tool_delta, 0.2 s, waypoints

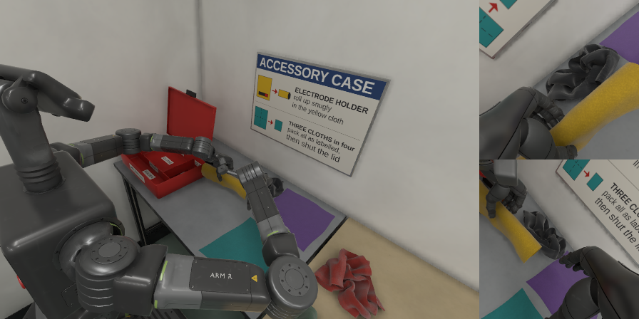R 88 589 650, 4 100 9, 37 -9 92, 96, tips 15 -12 123, 21 104 125, 4 107 125, -12 107 122, -27 101 104. L -31 663 863, 5 100 4, -70 6 -71, 33, tips 18 -14 125, 21 -62 126, 4 -61 127, -13 -59 122, -28 -77 109. Base. Camera 1559, 3 55 83, 100 -5 0

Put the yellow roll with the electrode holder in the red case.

R500500500t500500500i500502499m500500500r500500500l499503498 L499509491499500500485t500464491i499518493m501514494r501504498l500500500 B500500500
